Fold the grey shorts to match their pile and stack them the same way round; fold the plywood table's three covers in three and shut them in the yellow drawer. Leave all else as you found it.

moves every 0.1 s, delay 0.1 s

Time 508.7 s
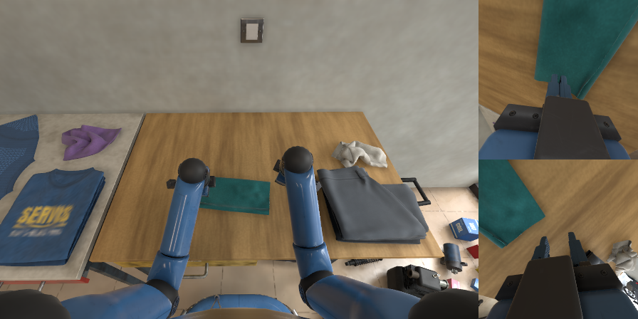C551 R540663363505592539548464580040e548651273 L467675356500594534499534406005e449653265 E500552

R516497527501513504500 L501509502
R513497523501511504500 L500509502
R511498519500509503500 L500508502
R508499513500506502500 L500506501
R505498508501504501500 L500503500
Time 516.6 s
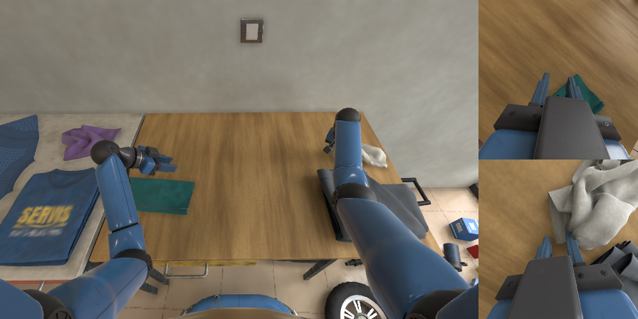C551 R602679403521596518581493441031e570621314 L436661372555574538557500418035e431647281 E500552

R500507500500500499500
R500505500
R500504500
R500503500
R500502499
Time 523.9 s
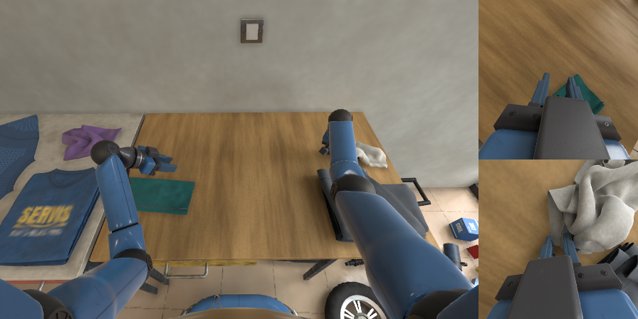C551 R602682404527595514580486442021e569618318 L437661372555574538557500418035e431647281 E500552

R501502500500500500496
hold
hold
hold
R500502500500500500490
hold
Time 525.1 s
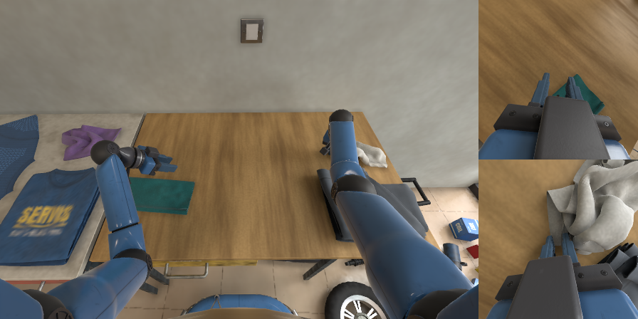C551 R603682404527595514580486442017e569618318 L437661372555574538557500418035e431647281 E500552

hold
R500502500500500500503
R500502500500500500495
R499502500500500500494
R499502500500500500494
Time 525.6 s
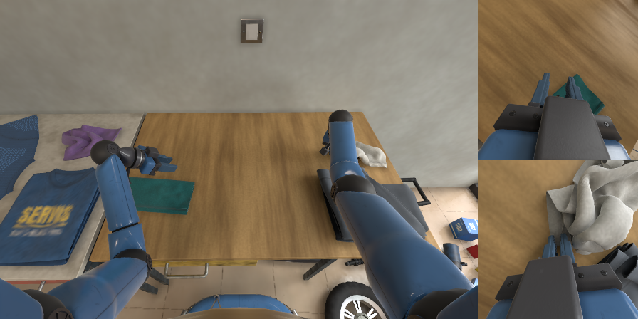C551 R603682404528595514580486442012e569618318 L436661372555574538557500418035e431647281 E500552

R499502500500500501494
R500502500
hold
hold
hold
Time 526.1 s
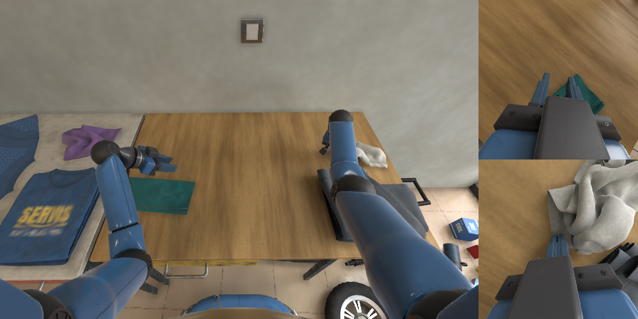C551 R603682404527595514580486442002e569618318 L437661372555574538557500418035e431647281 E500552

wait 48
R499500501
R497497502501499500500
R494492503502497500500
R492488504502496500500
R490484505503495501495
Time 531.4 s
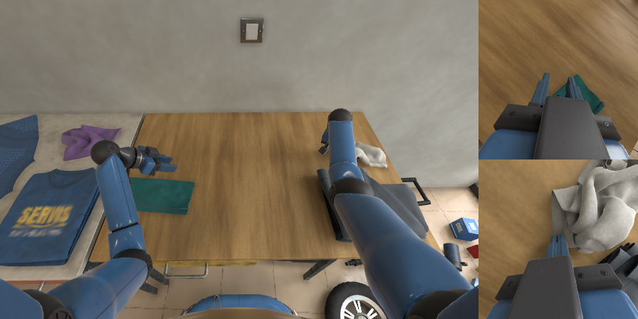C551 R600680405526595517582487444002e568619317 L436661372555574538557500418035e431647281 E500552

R489483506503495501500
R488483506503495501500
R488482506504494501500
R487483505504494501500
R486483504504493501500
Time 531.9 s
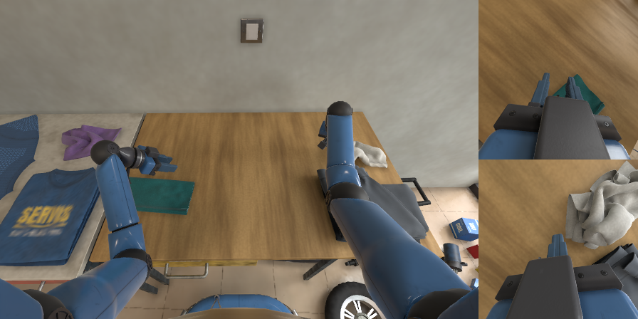C551 R594670408522594526587492452000e566622315 L436661372555574538557500418035e431647281 E500552

R484481504505492501500
R482480503505492501500
R480480502506491501500
R479479502506490501500
R478478501506490501500
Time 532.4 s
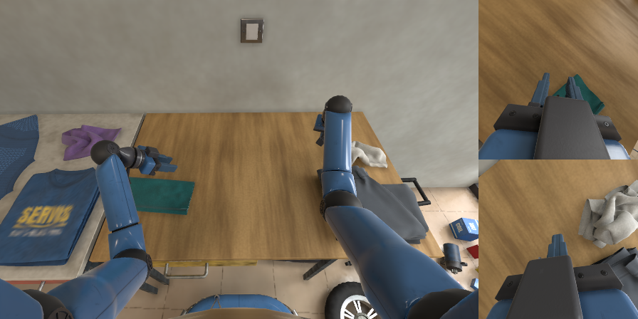C551 R584659410516591538594498466000e563626311 L436661372555574538557500418035e431647281 E500552

R477477501507490502500
R477478500507489502500
R477478500506489501500
R477479500506489501500
R477479499507490502500
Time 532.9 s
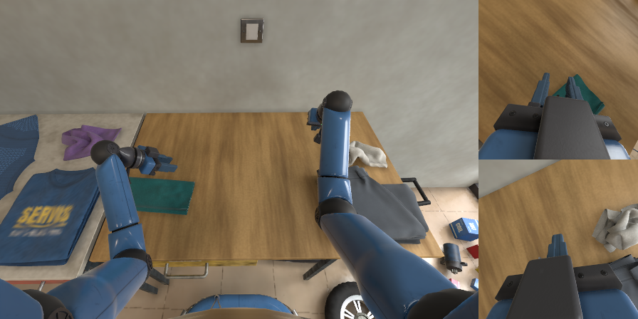C551 R571647410504586552599503487000e560630308 L436661372555574538557500418035e431647281 E500552

R479480498506490502500
R480480498506490502500
R479481497506490502500
R478481496506490501500
R477480494506490501500
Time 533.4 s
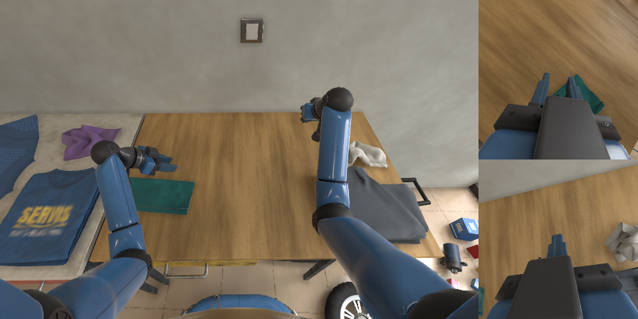C551 R558635408489578562599507509000e558633306 L436661372555574538557500418035e431647281 E500552

R476480493507490502500
R475480492507489502500
R475479490507489502500
R474479489507489502500
R473480488506489501500
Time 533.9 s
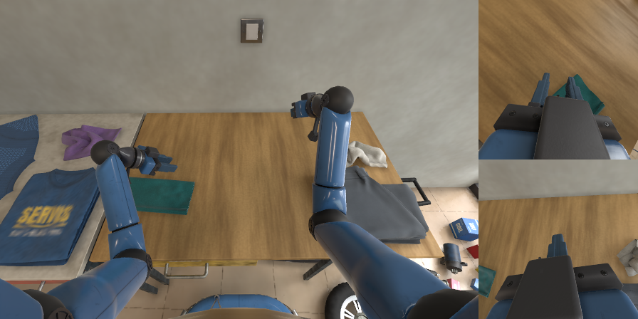C551 R544623403473568568595507530000e556635303 L436661372555574538557500418035e431647281 E500552

R473480488506489501500
R474480488507489502500
R475481488507489502500
R477482488506490502500
R478483488506491501500
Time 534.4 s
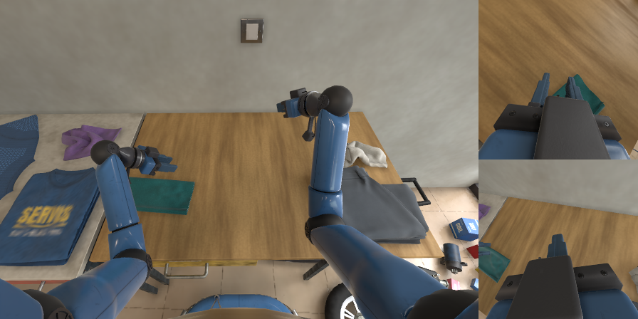C551 R530613397459560569588505548000e554636302 L436661372555574538557500418035e431647281 E500552

R479484488505491501500
R481486490504492501500
R483488491504493501500
R486490492504494501500
R489492493503496501500
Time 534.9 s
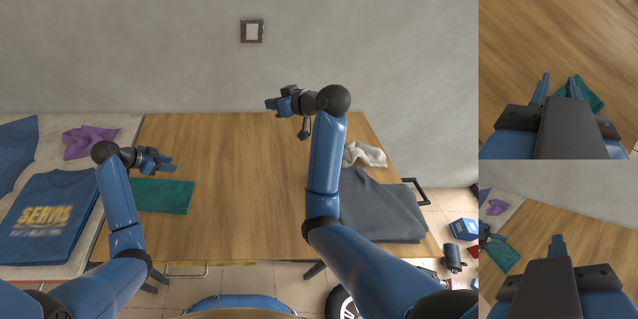C551 R519605391447552567579501562000e551636301 L437661372555574538557500418035e431647281 E500552

R492494495502497501500
R495496498
R498498499
R500499499500499500500
hold
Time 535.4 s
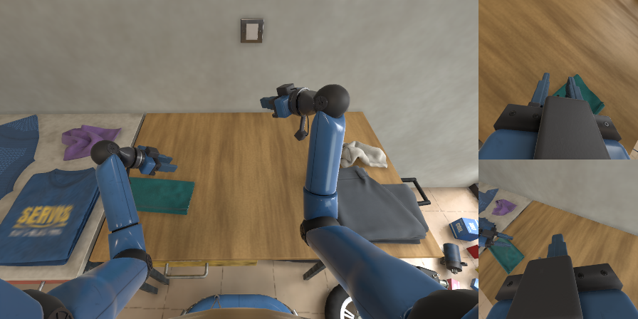C551 R517603390445551566577500564000e551636301 L437661372555574538557500418035e431647281 E500552

R500500500
R500500500
R500496500 L500496500
R500491500e500492500 L500491500e500491500
R500485500e500485498 L500485500e500483500
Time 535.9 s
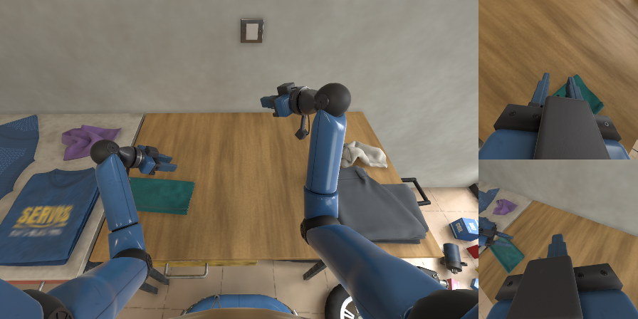C551 R517602390444550566577500564000e551636302 L437660372555574538557500418035e431647281 E500552

R500479499e500480499 L500479499e500479500
R500475499e500478502 L500475499e500479501
R500474499e500477503 L500474500e499479502
R500478500e500480501 L500478500e500480501
R500480500e500481500 L500480500e500480500
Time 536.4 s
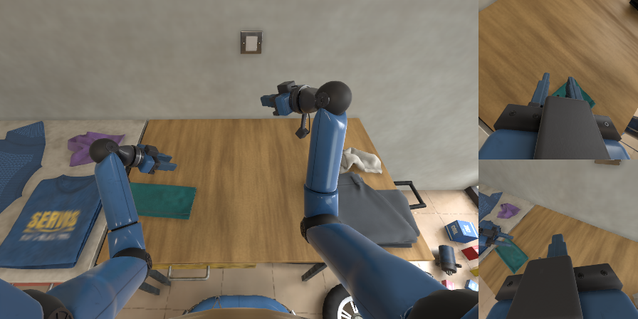C551 R517601390444551566577500564000e551635303 L436659372555574538557500418035e431647282 E500552

R500480500e500480500 L500480500e500480500
R500481500e500481499 L500481499e500480500
R500481500e500481499 L500481499e500480500
R500480499e500481499 L500480500e500480500
R500479499e500480500 L500479500e500480501
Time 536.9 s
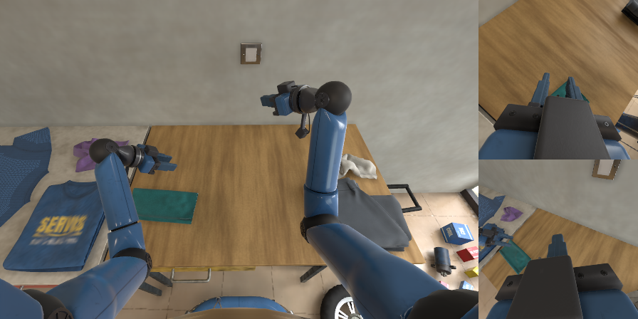C551 R517601390444550566577500564000e551635303 L436659372555574538557500418035e431647282 E500552

R500480500e500481499 L500480500e500480500
R500479500e500480500 L500480500e500480500
R500480500e500481499 L500480499e500480500
R500480500e500481499 L500480499e500480500
R500483500e500482497 L500483500e500480499
